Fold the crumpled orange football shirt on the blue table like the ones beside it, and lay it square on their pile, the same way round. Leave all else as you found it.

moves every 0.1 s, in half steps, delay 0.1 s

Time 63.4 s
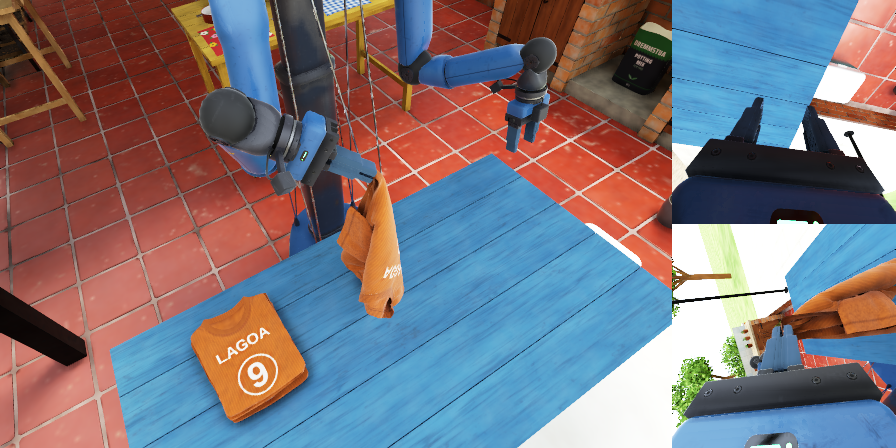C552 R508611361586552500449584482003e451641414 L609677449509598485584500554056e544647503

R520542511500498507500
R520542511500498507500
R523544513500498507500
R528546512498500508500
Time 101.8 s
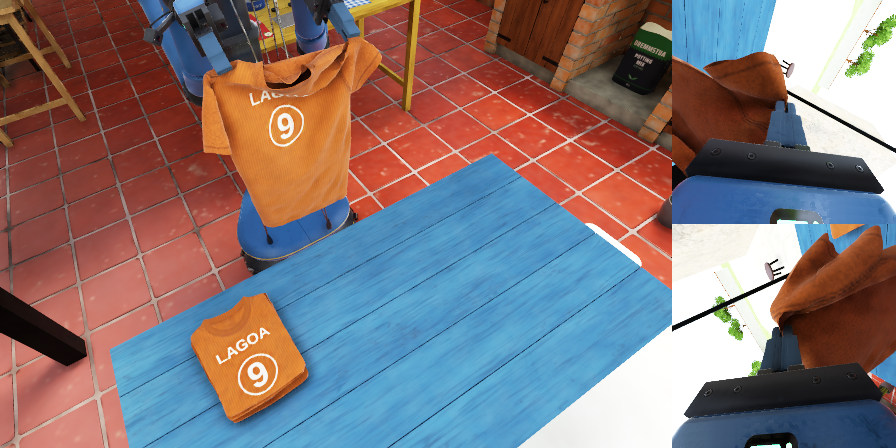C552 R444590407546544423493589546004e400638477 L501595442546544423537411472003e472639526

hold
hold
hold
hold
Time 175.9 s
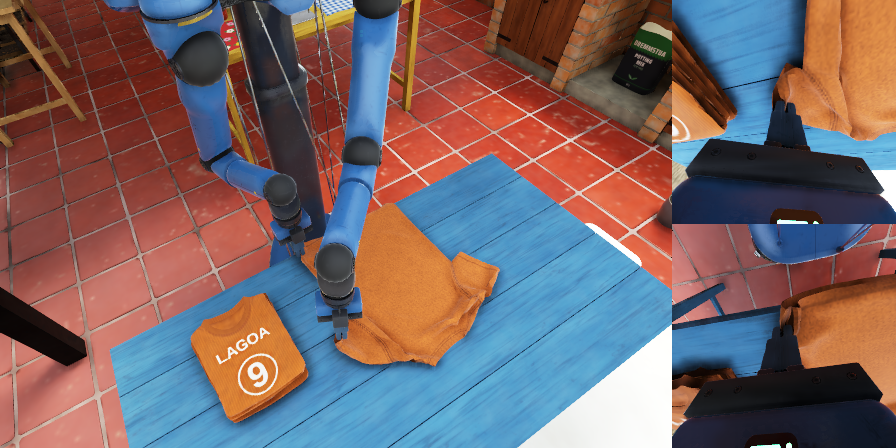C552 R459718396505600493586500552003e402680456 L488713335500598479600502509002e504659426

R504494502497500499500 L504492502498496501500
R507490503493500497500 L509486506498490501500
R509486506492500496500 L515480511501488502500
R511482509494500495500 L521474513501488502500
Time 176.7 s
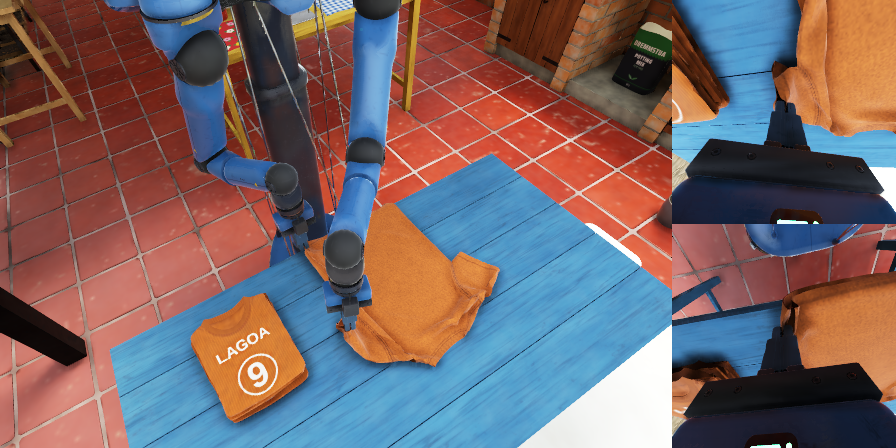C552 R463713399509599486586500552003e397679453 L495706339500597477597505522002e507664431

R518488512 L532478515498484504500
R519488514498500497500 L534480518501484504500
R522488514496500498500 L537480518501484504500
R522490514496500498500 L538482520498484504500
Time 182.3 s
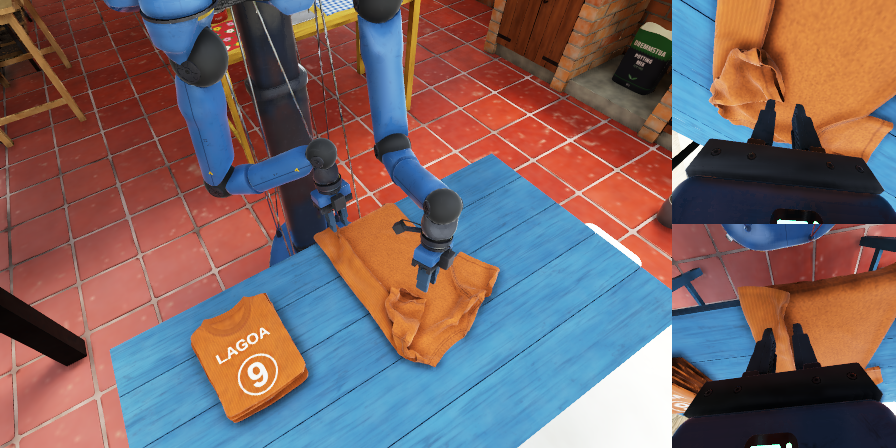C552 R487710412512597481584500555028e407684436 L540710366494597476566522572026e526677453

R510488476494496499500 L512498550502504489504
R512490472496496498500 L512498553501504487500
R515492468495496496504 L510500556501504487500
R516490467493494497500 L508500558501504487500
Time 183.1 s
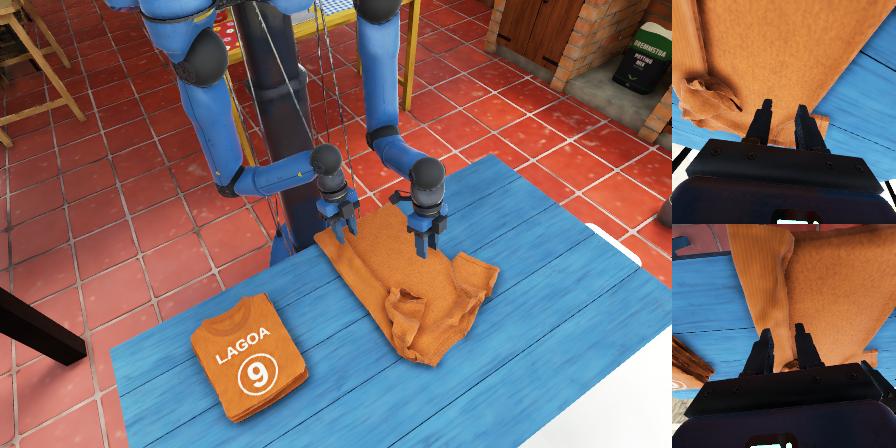C552 R493706399517595474580502560036e414685436 L544710390509597476573510567034e521684473

R519490470493496497500 L497500553502504489500
R518490473494496499500 L493500551504504495500
R520492472497494499500 L491502547504506499503
R521492471498494501500 L488504547506506501500
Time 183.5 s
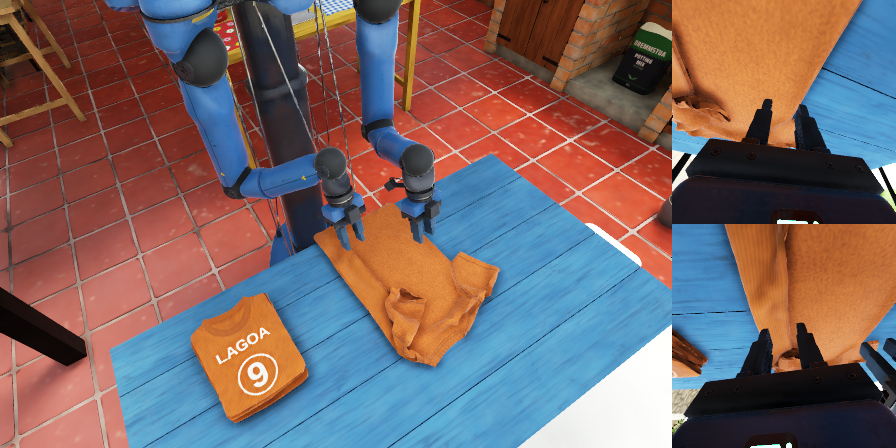C552 R497704392519594471578504563036e419685435 L543710402514596477576504564034e517685485

R522492473497494502500 L488504550506506501500
R522492473497494502500 L486504551506506501500
R524492471498494501500 L485504552507506503500
R526492470498494501500 L485506552507506503500
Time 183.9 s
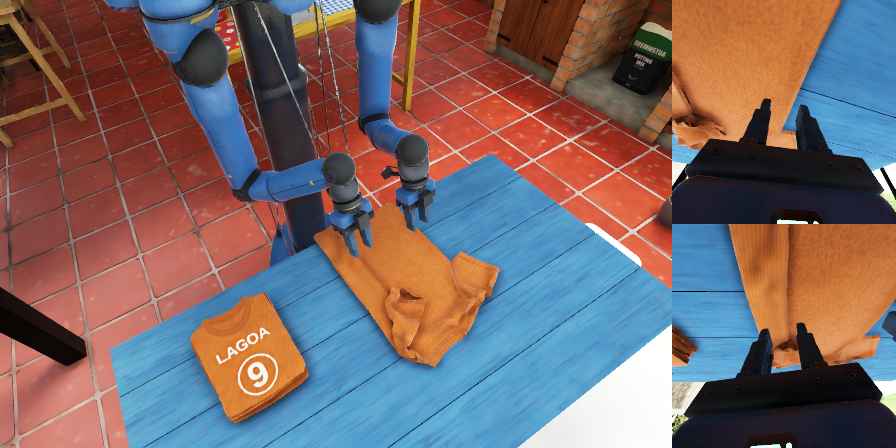C552 R503703386519594471574506566036e426685432 L540711413512597481580502561037e515685494

R527494469497494502500 L485508552506506501500
R530494470496494501500 L482508551504506502500
R530492470497494499500 L479508551504506502500
R530494470498494501500 L477508552506506501500
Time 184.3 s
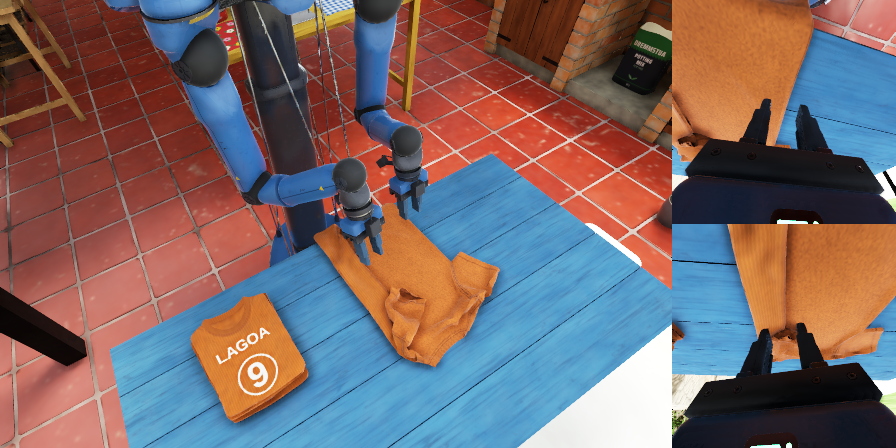C552 R509701379519593470571508570036e434685428 L537712424510598484582501557037e512684504

R533494470498494501500 L476508553506506501500
R535494469497494499500 L474510554507508503500
R531494471497494499500 L475510549
R518496483 L484506530503504501500
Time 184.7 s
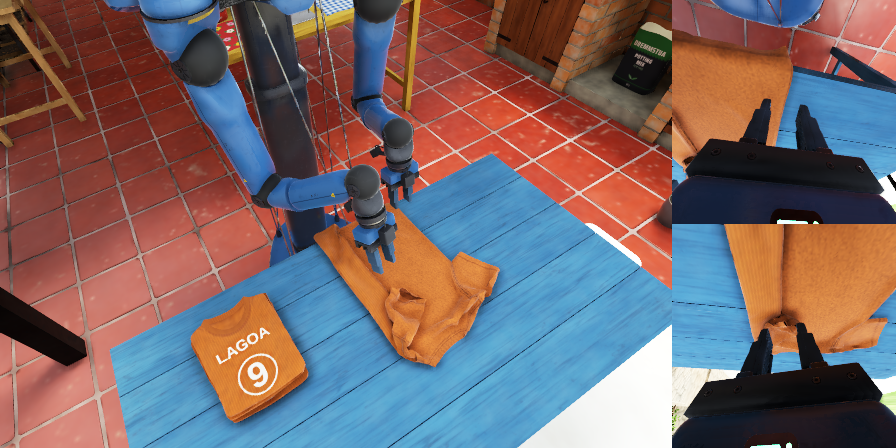C552 R516700372520593469568509573036e441683424 L531714436508599488585500553037e510681516

R505498494
L498500501501500502500
L500500500
hold
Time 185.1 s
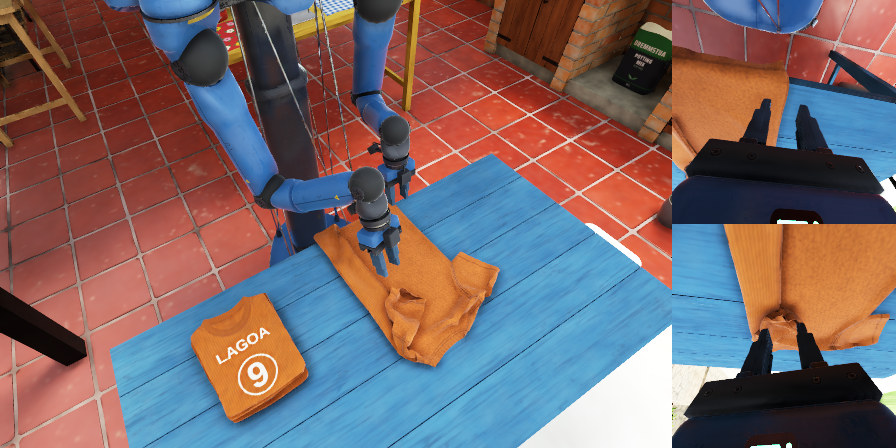C552 R518700370521593469567509573036e443683422 L530715438507599488586500552037e510680520

R499500503498498501500
R496500505492490506500
R496502508485480510500
R496504508485476513500
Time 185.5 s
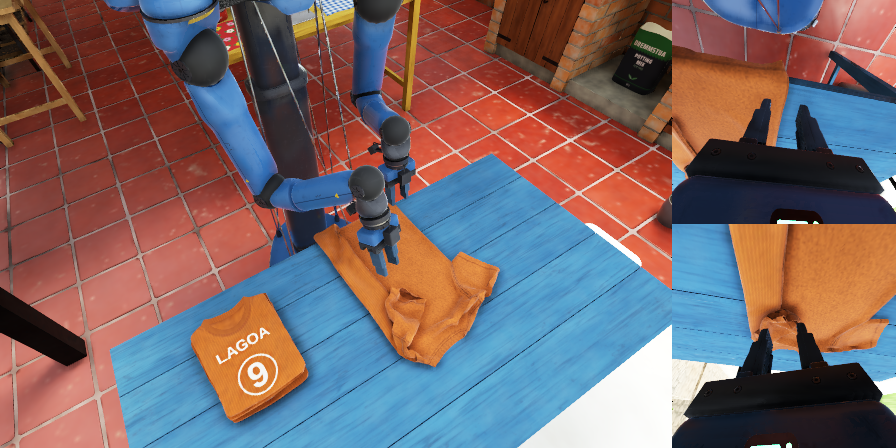C552 R517700371520592466563515576036e443683423 L530715438507599488586500552037e510680520

R495504506485476513500
R496504505483476511500
R496504505483476511497
R496506505483476511500
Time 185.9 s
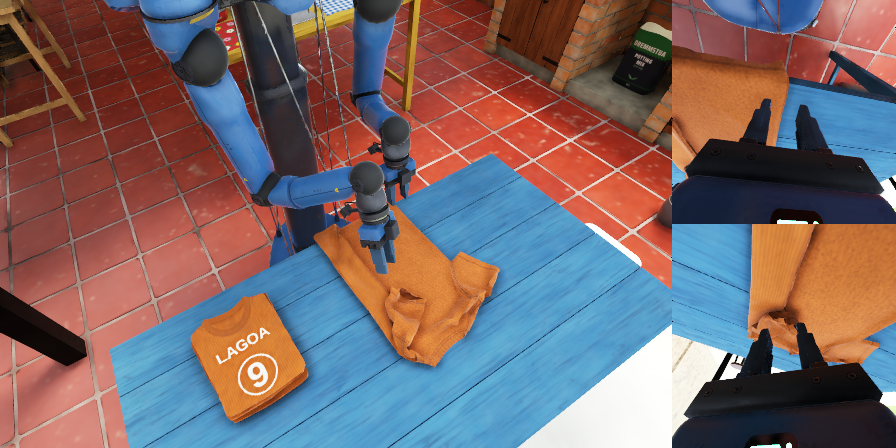C552 R516701372518589458545530584036e440684426 L530715438507599488586500552037e510680520

R497506502483476511500
R498506501485476513500
R498508501483478514500
R498508501482478512500
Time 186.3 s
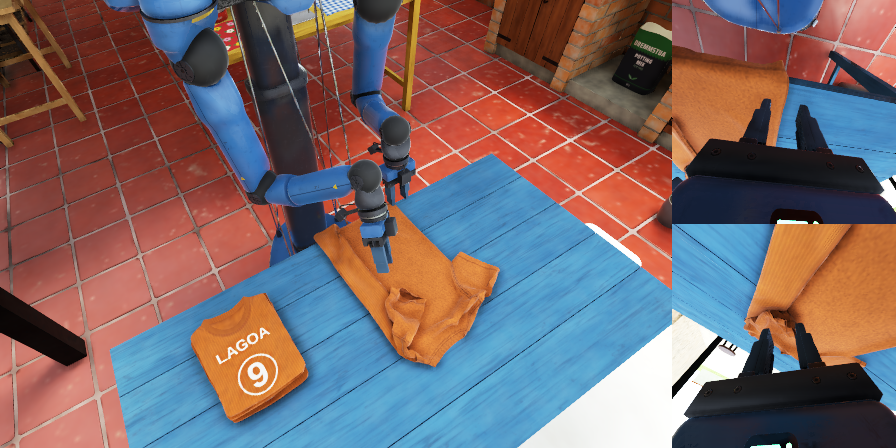C552 R516702373518585451526544586033e437684428 L530715438507599488586500552037e510680520

R500506500483476511500
R500508500483476511500
R500508500483476511500
R500508500483476511500
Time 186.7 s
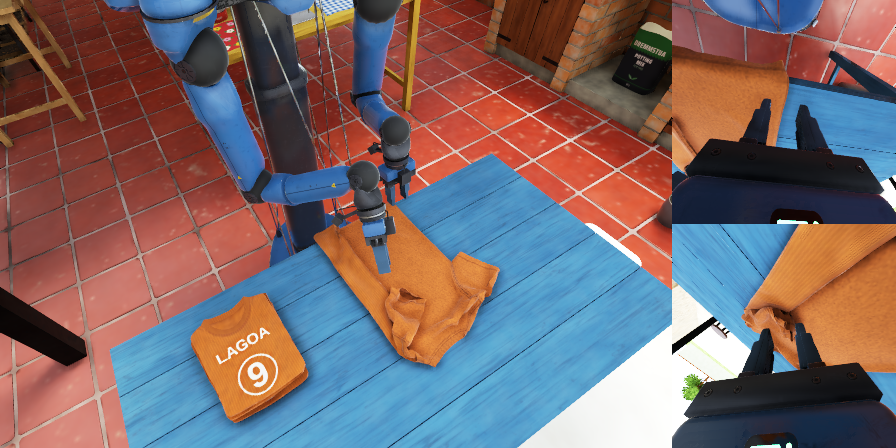C552 R516704373520580443506557582033e433685430 L530715438507599488586500552037e510680520

R500508500485476513497
R502508499485476513500
R502510499483476511500
R502510499483476511500
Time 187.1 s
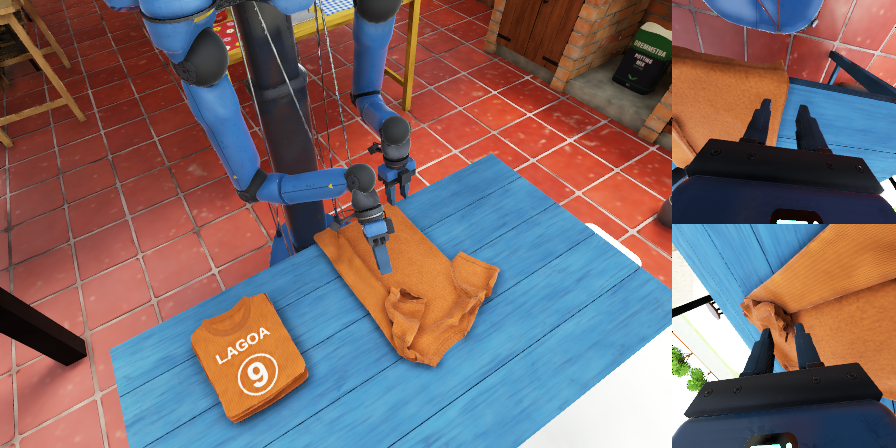C552 R516706373524575438485566574030e429685431 L530715438507599488586500552037e510680520

R502510499485478510500
R501510497490486507500
R501512494
R504514492
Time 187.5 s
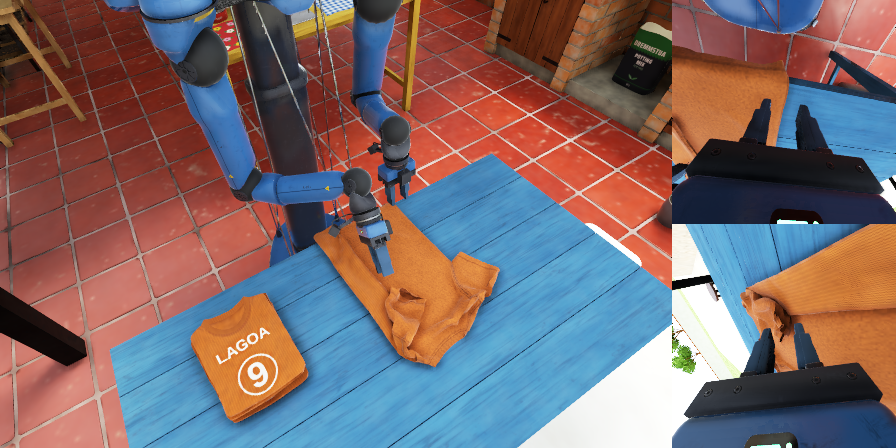C552 R516709372528570435472571565030e425685433 L530715438507599488586500552037e510680520

R505514489
R505514487
R508516483
R508518480
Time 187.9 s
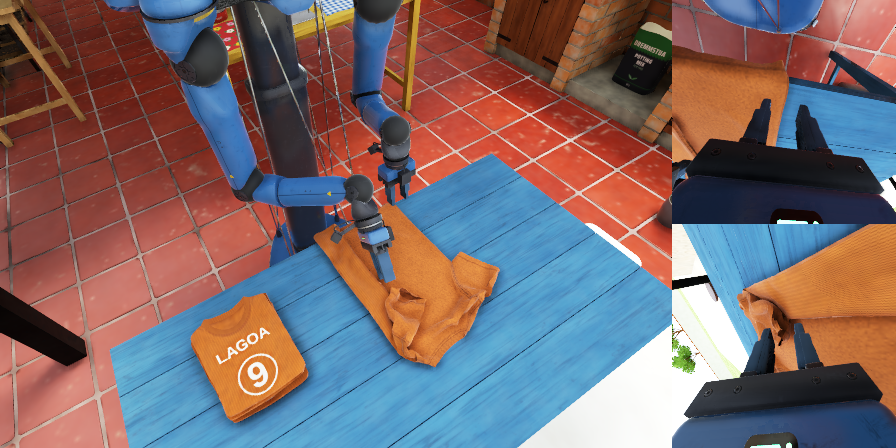C552 R517712370528571435472571565030e426685432 L530715438507599488586500552037e510680520

R508518480
R508518480
R508516480
R505508487
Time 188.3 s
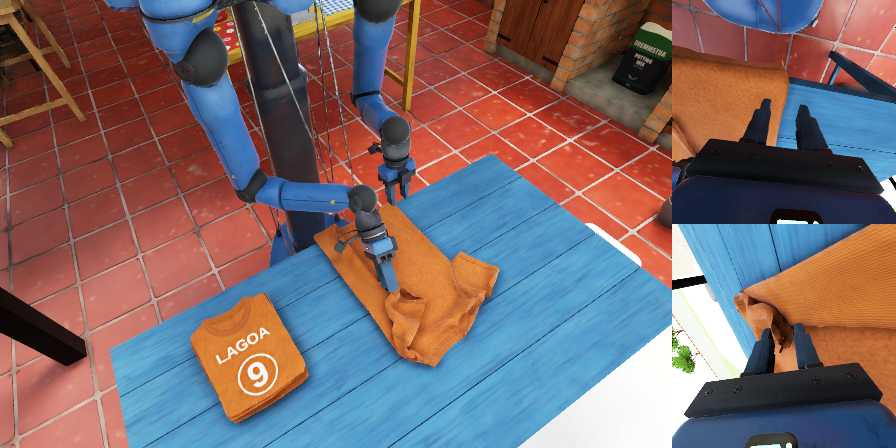C552 R519716365528571435472571565030e429685431 L530715438507599488586500552037e510680520

R502502496
hold
hold
R498498501500500500492
R497496499500500500490
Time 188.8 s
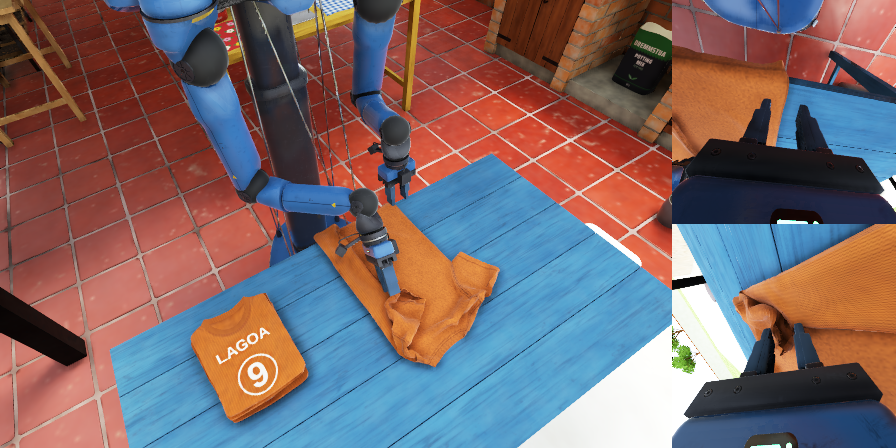C552 R520717364528571435472571565030e430685431 L530715438507599488586500552037e510680520

R497496499500500500490
R497496499
R497496499502500499492
hold
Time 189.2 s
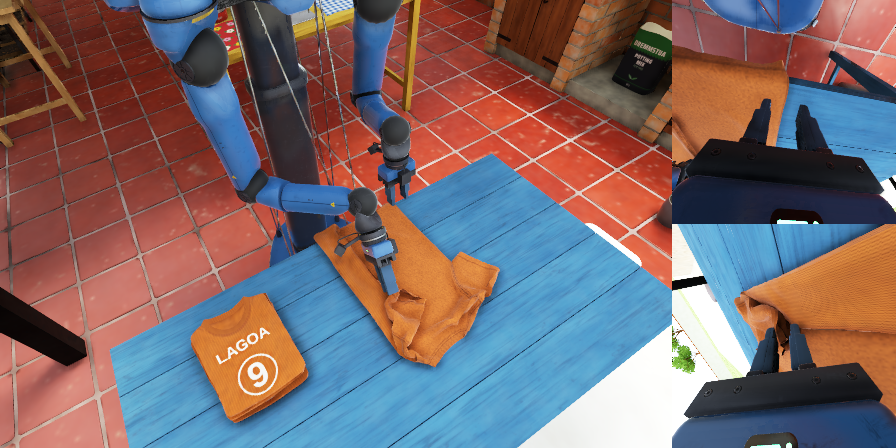C552 R519716364528571435472571565020e429685431 L530715438507599488586500552037e510680520

hold
hold
R500498500500500500496
hold
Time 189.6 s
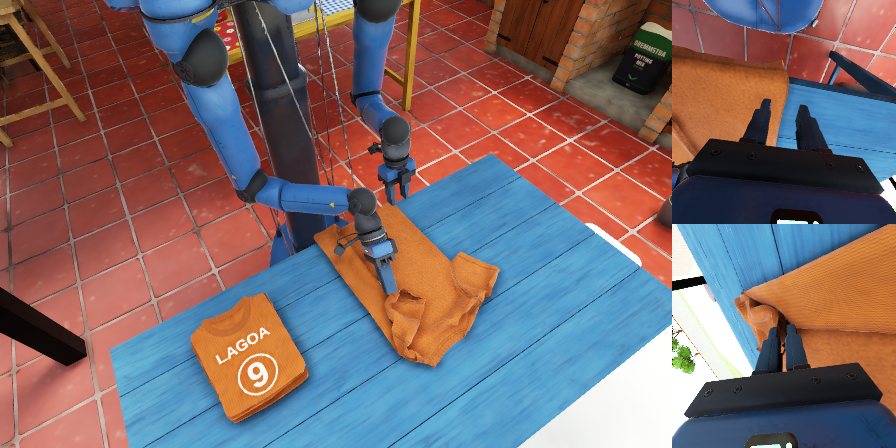C552 R519716364528571435472570565006e429685431 L530715438507599488586500552037e510680520

hold
R500500500500500500495
hold
hold
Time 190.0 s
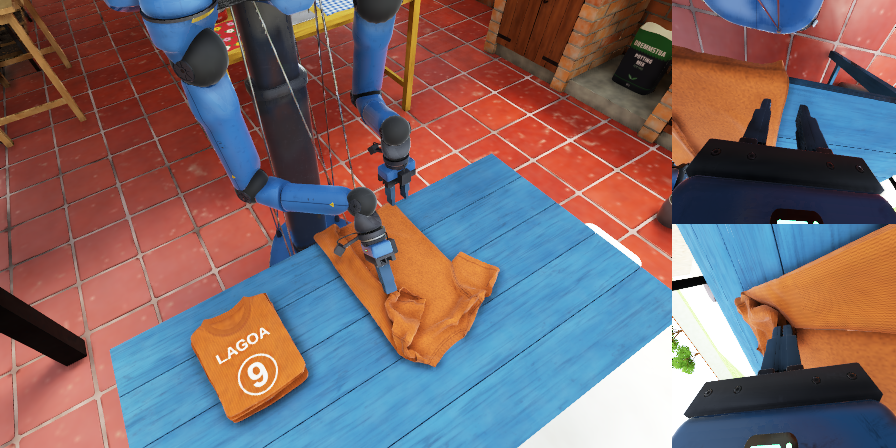C552 R519716364528571435472570565002e429685431 L530715438507599488586500552037e510680520

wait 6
R502496499503502501500
R503492501507502500500
R506486501508502502500
R507482500508504502500
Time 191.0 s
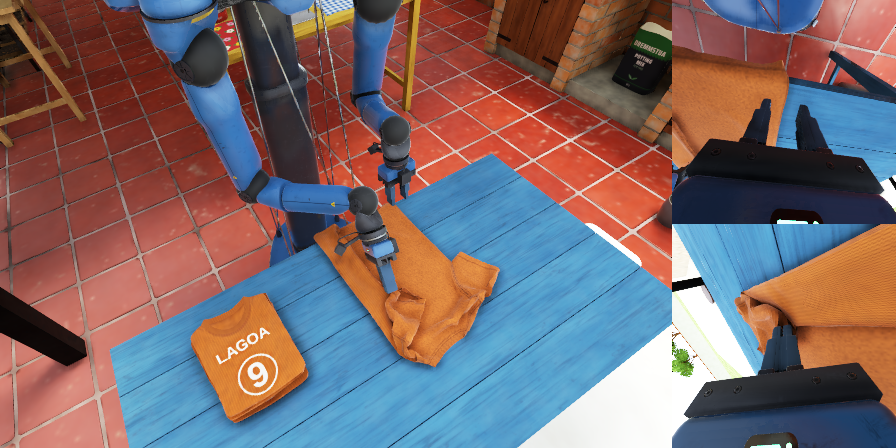C552 R520715364527573438473568568002e430685431 L530715438507599488586500552037e510680520

R511476498509504499500
R513474498509504499500
R513476498508504502500
R516480499508504502500
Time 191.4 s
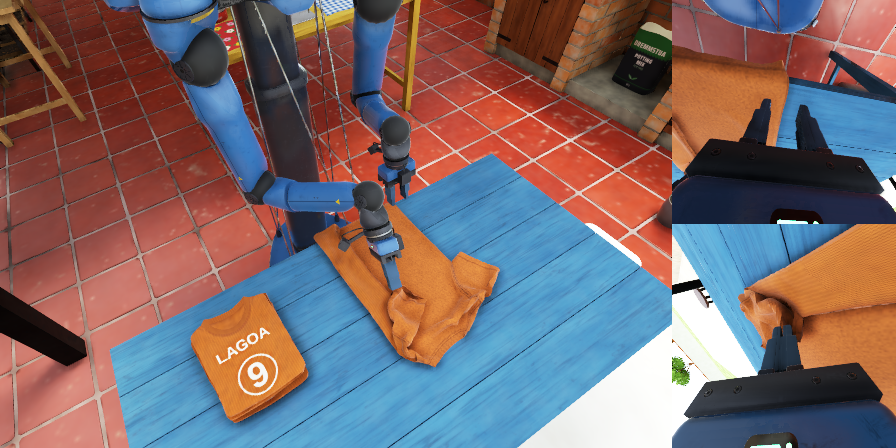C552 R522710363525577441475564573002e435685428 L530715438507599488586500552037e510680520

R517486496508504502500
R515490497510504500500
R515494497512504499500
R515500497513506498500
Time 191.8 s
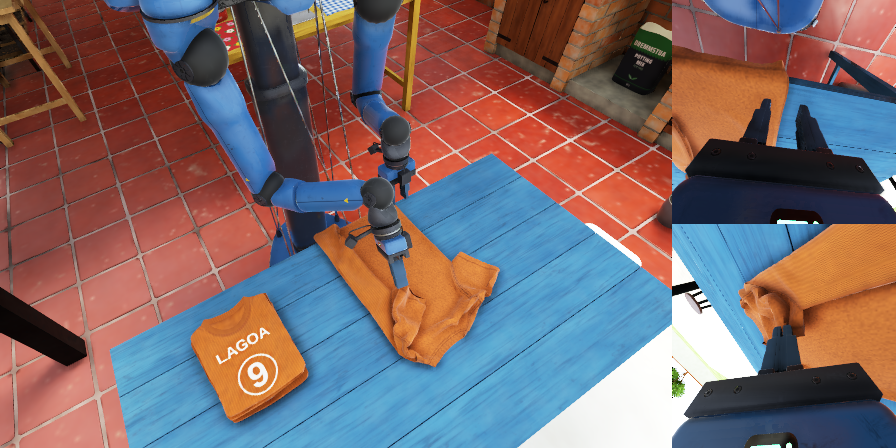C552 R526707363523581446477558578002e442683425 L530715438507599488586500552037e510680520

R517502496516506499500
R517502493516506499500
R519502492515508497500
R520502494515508497500
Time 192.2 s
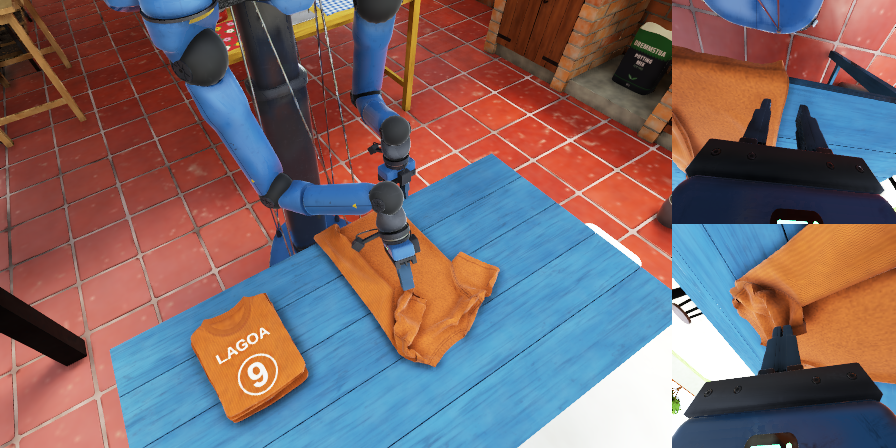C552 R529707362522587455481549585002e448682422 L530715438507599488586500552037e510680520

R520502494516506499500
R522502493516506499500
R522504490515506497500
R520504491513506498500
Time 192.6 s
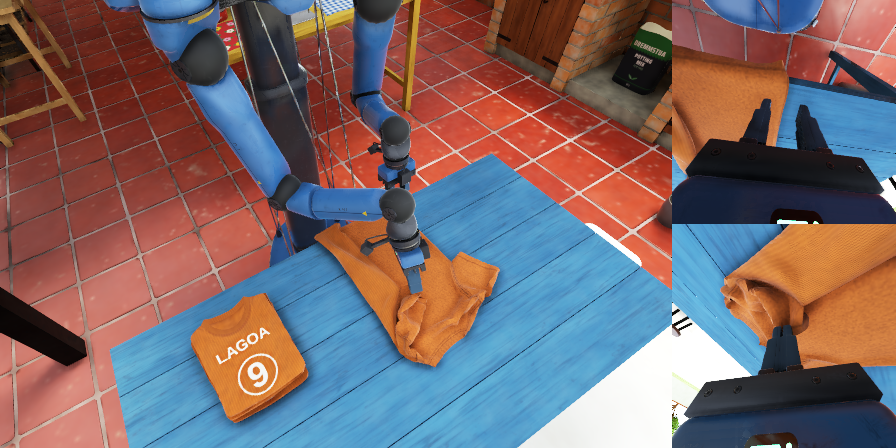C552 R534708360521591465487539591002e454679417 L530715438507599488586500552037e510680520

R514502495509504499500
hold
hold
hold
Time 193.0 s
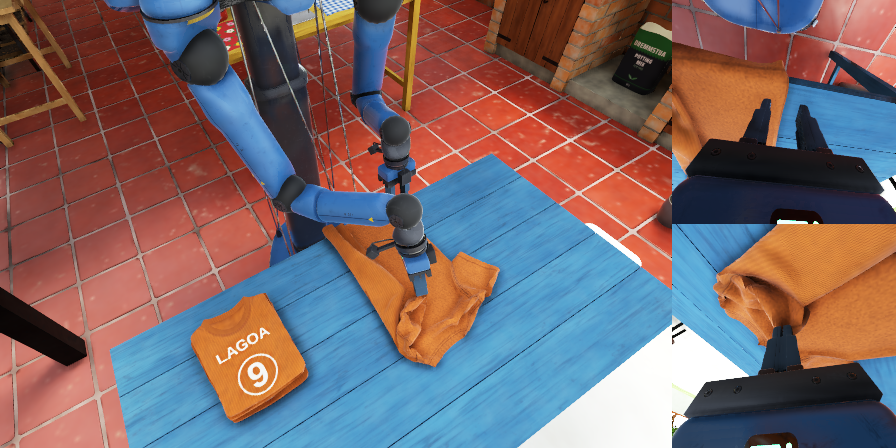C552 R536709359521593469489534594002e457677414 L530715438507599488586500552037e510680520

hold
hold
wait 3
R505502494504506502500
R512508489509510503500
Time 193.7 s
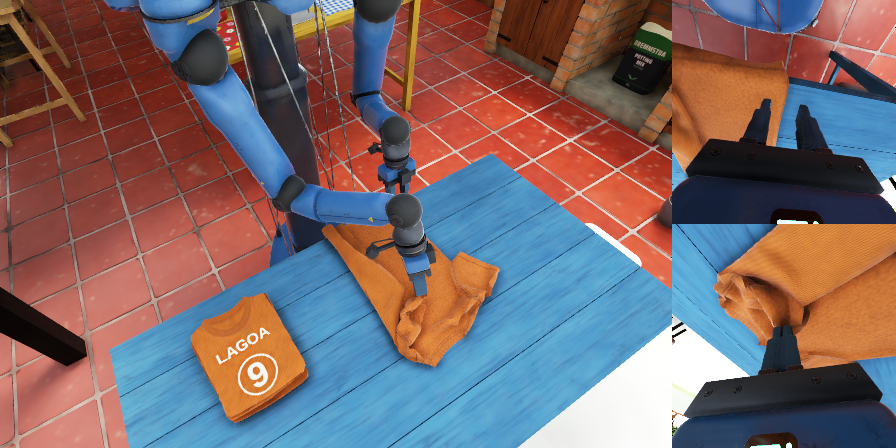C552 R536709359520593469490533594002e457677415 L530715438507599488586500552037e510680520

R514510488511510502500
R513510491511510502500
R512508492511512505500
R510508493511512505500
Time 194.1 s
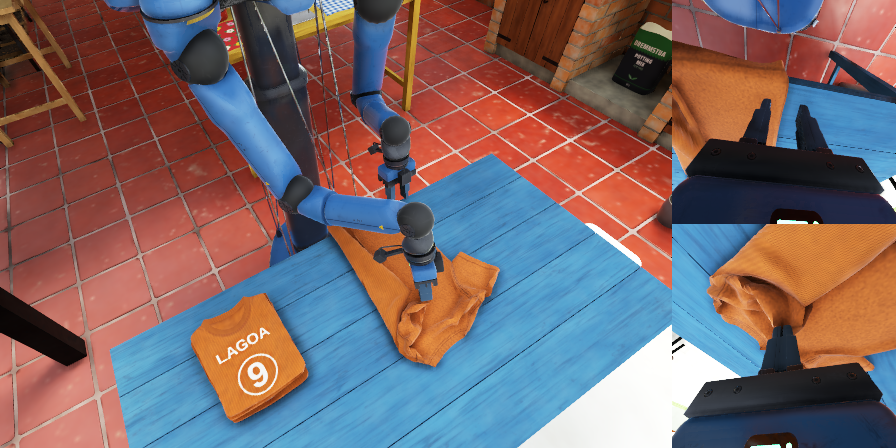C552 R539711356516596475497525597002e462674411 L530715438507599488586500552037e510680520

R508510494511510502500
R508510494511510502500
R508510494509508503500
R507512495507506503500
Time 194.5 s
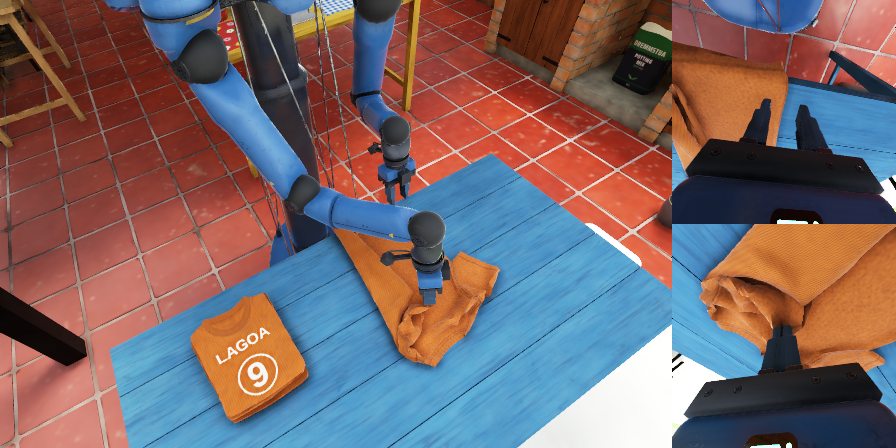C552 R541713355511598482504517598002e467670407 L530715438507599488586500552037e510680520

R505510497505506504500
R505510497505506504500
R505512497507506503500
R503514498507506503500
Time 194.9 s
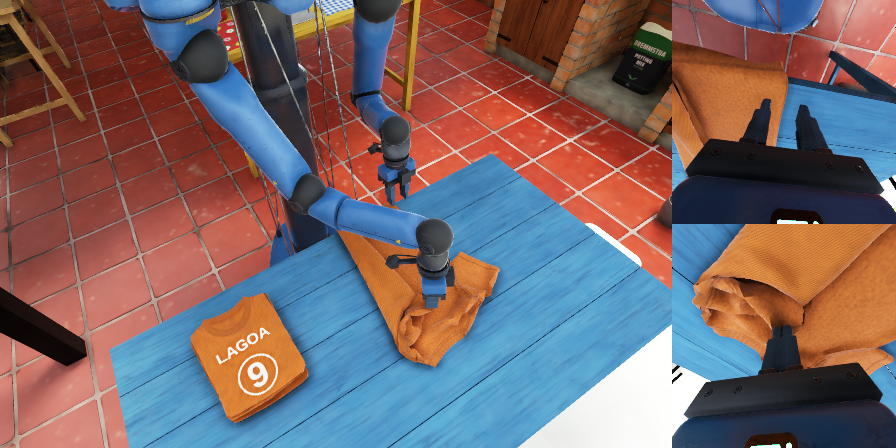C552 R543716354508599486508513599002e470667404 L530715438507599488586500552037e510680520

R503512498506506501500
R502512499506504501500
R500508500504502502500
hold
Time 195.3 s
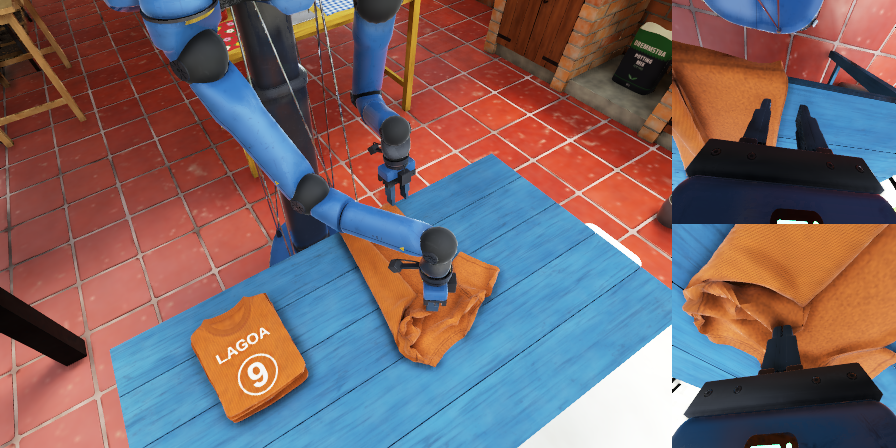C552 R543719354506599491512508599002e472665402 L530715438507599488586500552037e510680520

hold
hold
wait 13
R496486505498506497500
R491474508497512495500
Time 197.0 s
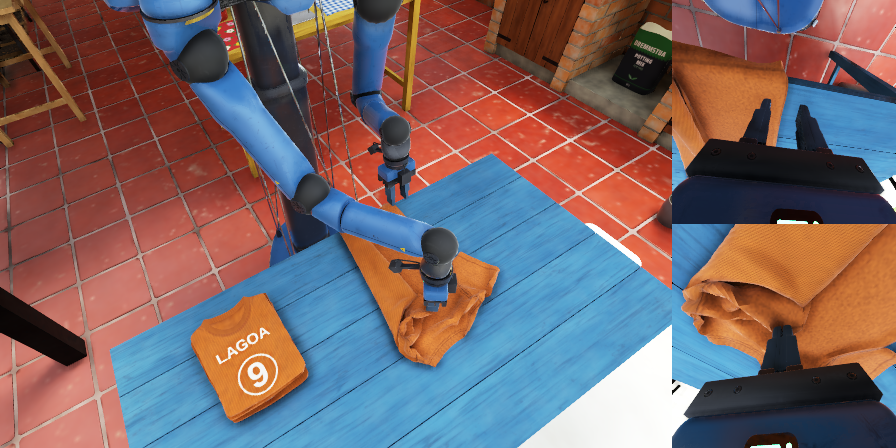C552 R543719354506599491512509599002e473665402 L530715438507599488586500552037e510680520

R486472512495514493500
R485474510495514493500
R483474507495514493500
R482474505497514495500
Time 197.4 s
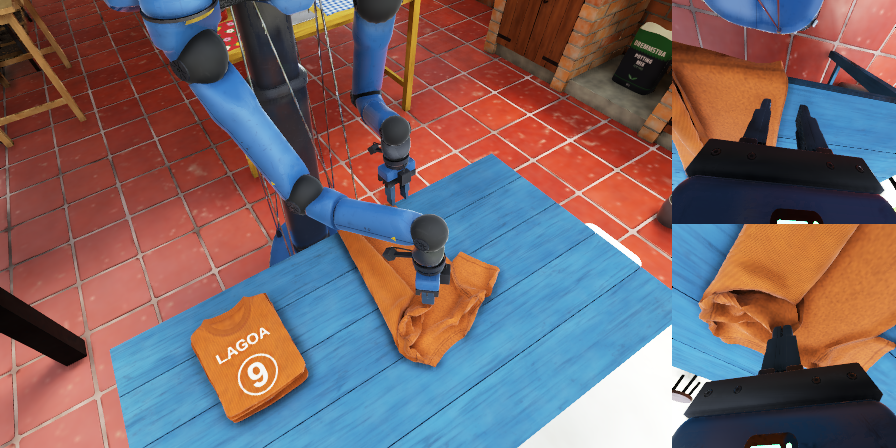C552 R540712356510599486523511597002e468669405 L530715438507599488586500552037e510680520

R482476505497512495500
R481476504495512493500
R478478503495514493500
R477476501497516495500
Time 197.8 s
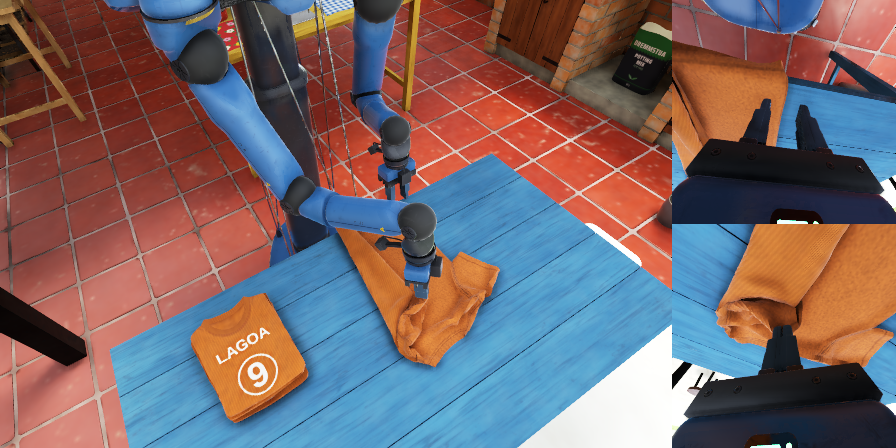C552 R536707357513598482533513593002e464672408 L530715438507599488586500552037e510680520

R474478501498520494500
R473478499500524493500
R466478497500524493500
R462476494500526493500
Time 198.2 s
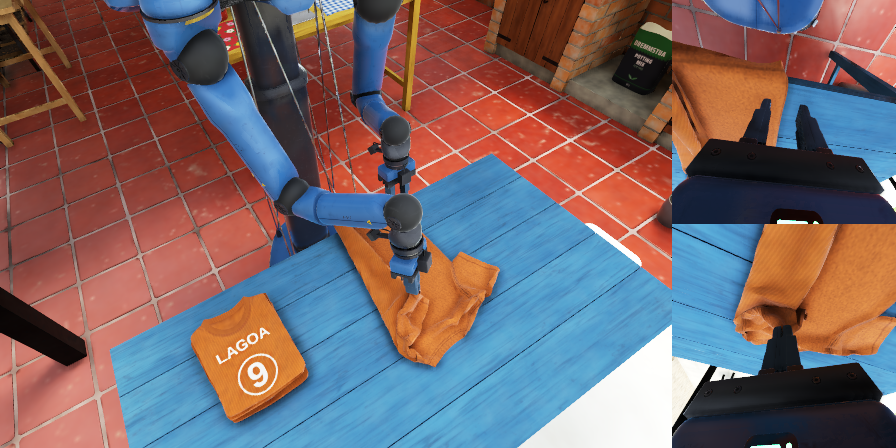C552 R530702357515597479549512587001e460675410 L530715438507599488586500552037e510680520

R458478492502526492500
R457478491502526492500
R455482487503526493500
R457484486502526492500
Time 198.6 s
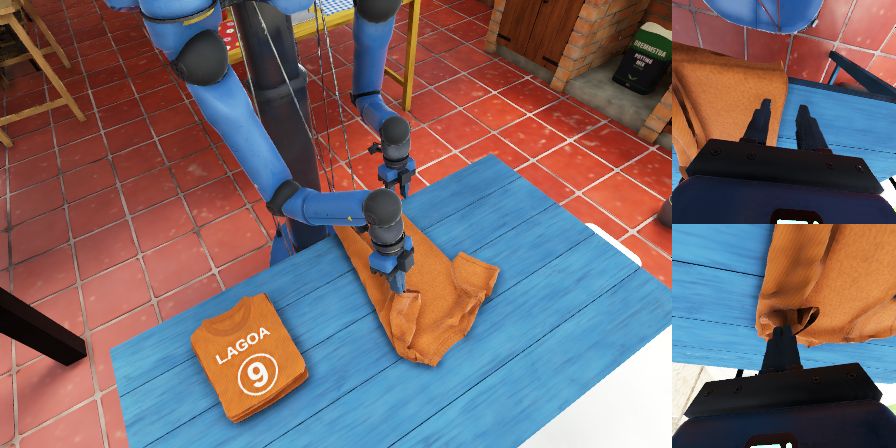C552 R521697355516596476565508575001e455677411 L530715438507599488586500552037e510680520

R458488485502526492500
R460492484503526493500
R460500484504524495500
R462506483505522497500
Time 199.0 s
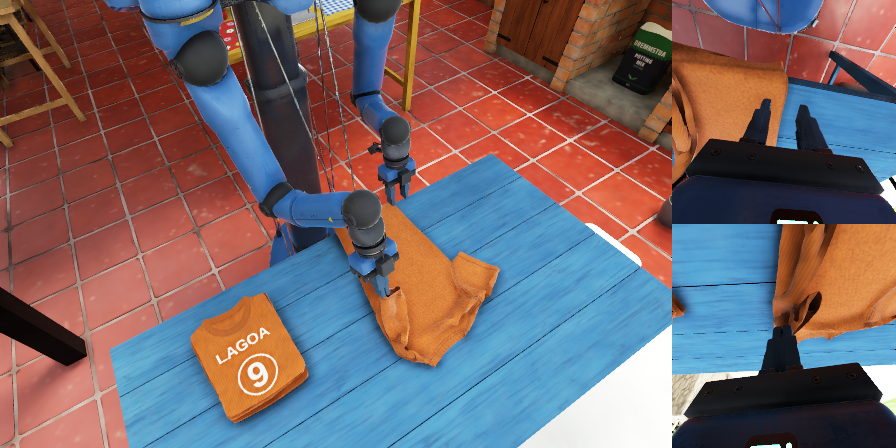C552 R511695352517595475579502561001e450679411 L530715438507599488586500552037e510680520

R460508481506522498500
R459514479506522498500
R460518481506522498500
R460520481508522497500
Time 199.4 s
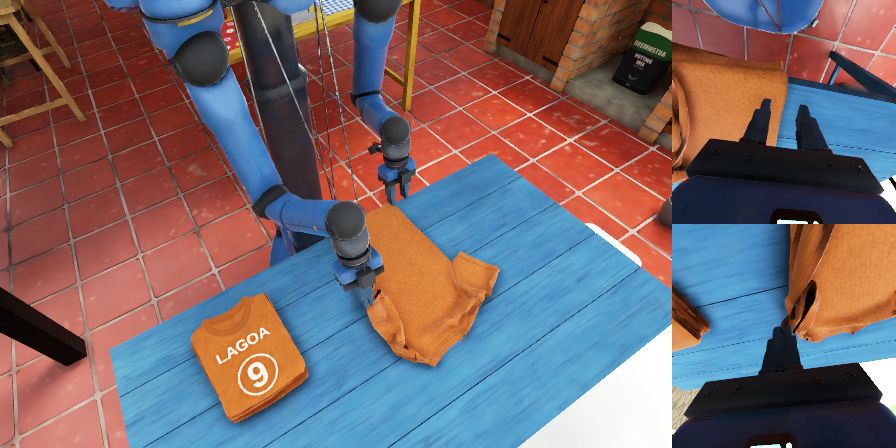C552 R502697347515596477588498547001e446680411 L530715438507599488586500552037e510680520

R462522480508522497500
R465524480506522498500
R469522483506522498500
R473522485508520497500
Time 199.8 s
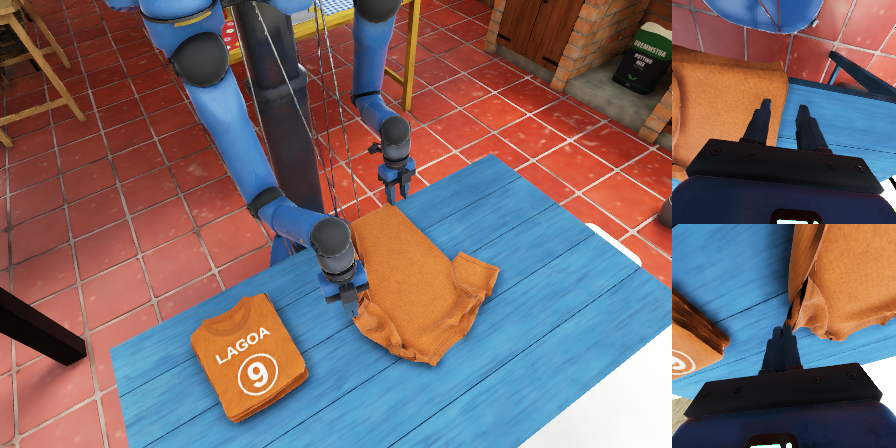C552 R494702343513597479595494531001e442681411 L530715438507599488586500552037e510680520

R474522486507516500500
R475522485507512503500
R478524486507510503500
R479524487507508503500
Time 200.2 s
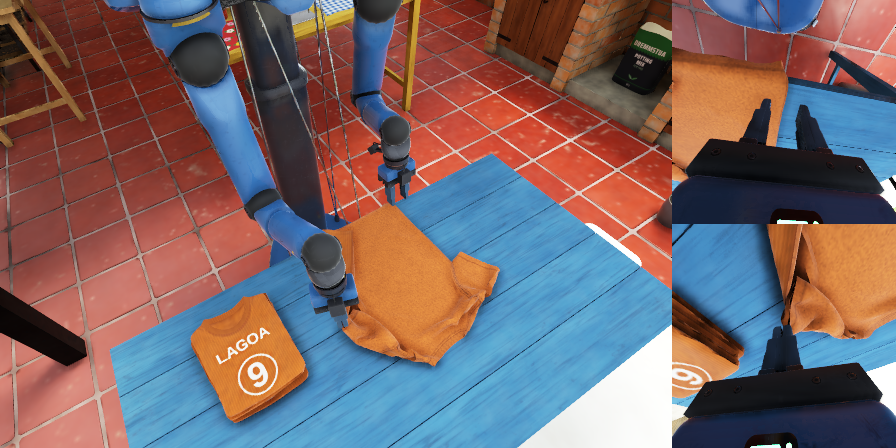C552 R489708340511598484598492519001e440681410 L530715438507599488586500552037e510680520

R480526489507508503500
R480526489505510504500
R483528490505510504500
R484528491507508503500
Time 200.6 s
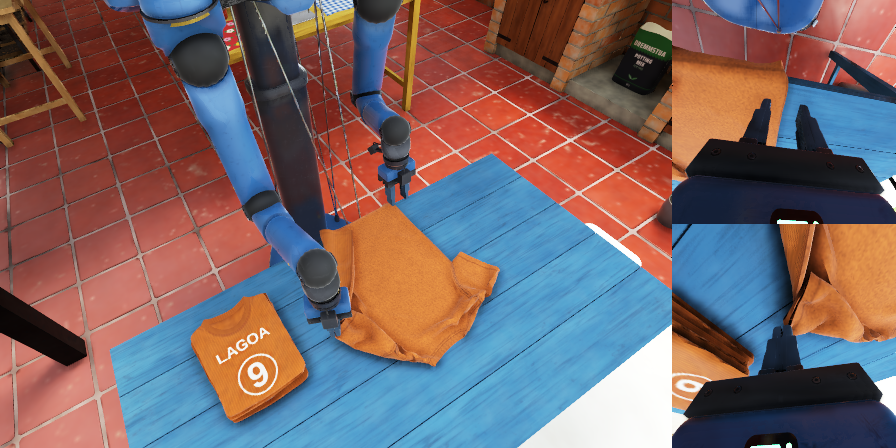C552 R484714337507599488599494512001e440681409 L530715438507599488586500552037e510680520

R487528492507508503500
R490528492507508503500
R494516495
R499504498500502500500
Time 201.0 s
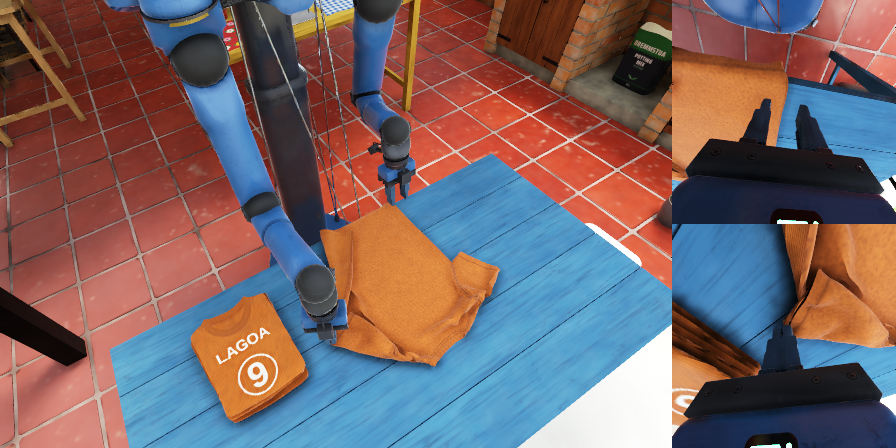C552 R482720335505600493600496506001e440680407 L530715438507599488586500552037e510680520

hold
hold
R500500500500500500510
R500500500500500500507
hold
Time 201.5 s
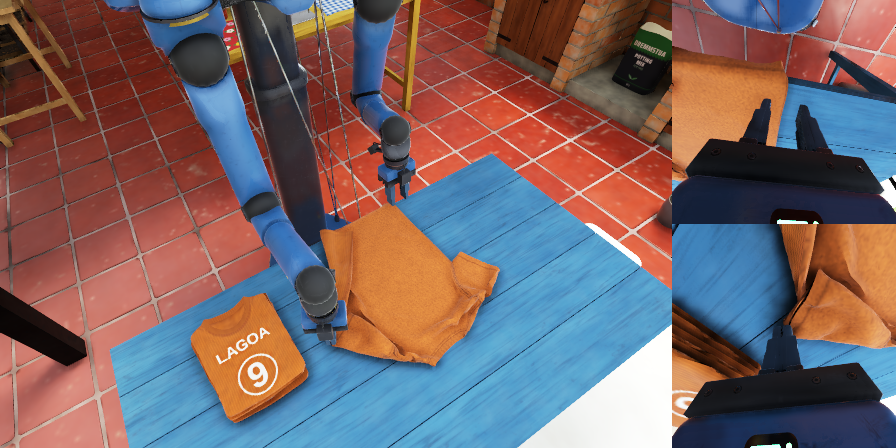C552 R482720335505600492600495506001e440680407 L530715438507599488586500552037e510680520

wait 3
R500500500500500500507
hold
hold
R500498500
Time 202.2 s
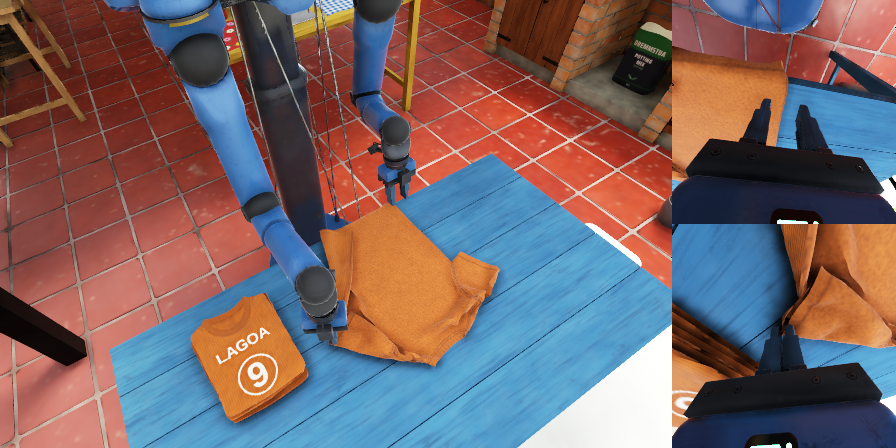C552 R482720335505600492600495506007e440680407 L530715438507599488586500552037e510680520

hold
hold
R500500500500500500507
hold
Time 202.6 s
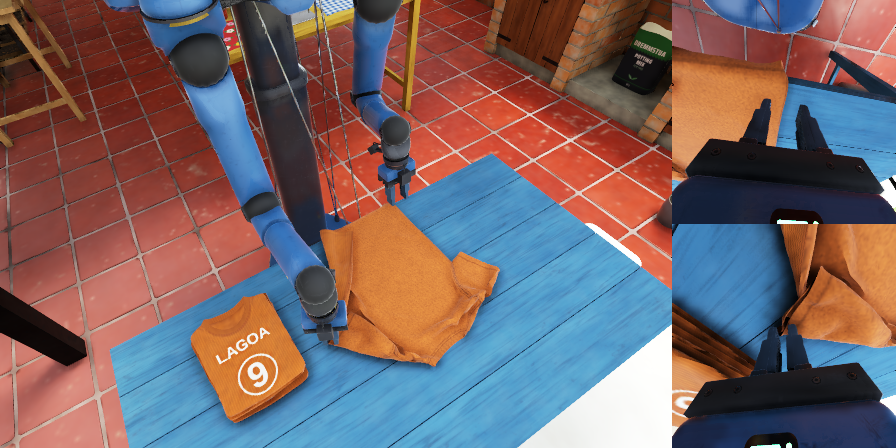C552 R482720335505600492600495506014e440680407 L530715438507599488586500552037e510680520

R500498500
R497492499497496499500 L499498498500504500500
R496484498496494498500 L496498498500510500500
R495476496496492498500 L492500496500512500500
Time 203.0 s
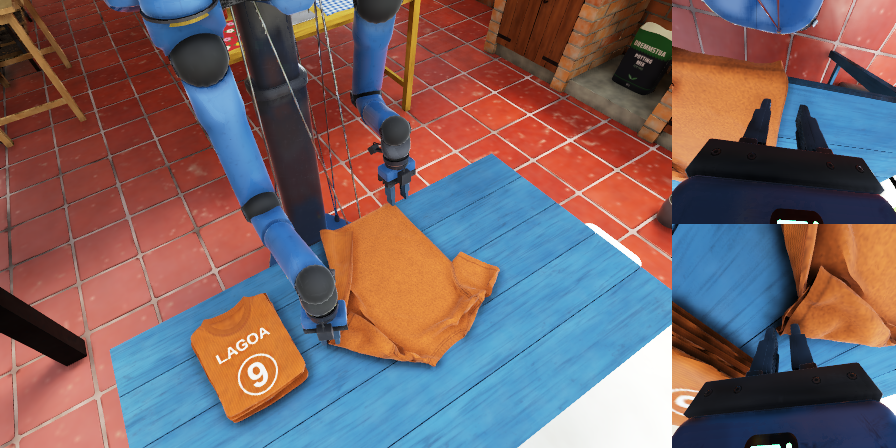C552 R482719335505600492600495507021e439680407 L530715438507599488586500551037e510680520

R492470496494492499500 L490500492500512500500
R493474497493492497500 L486500490500510500500
R496482498495490496500 L483500490500510500497
R498490501497482499500 L482500488500512500500
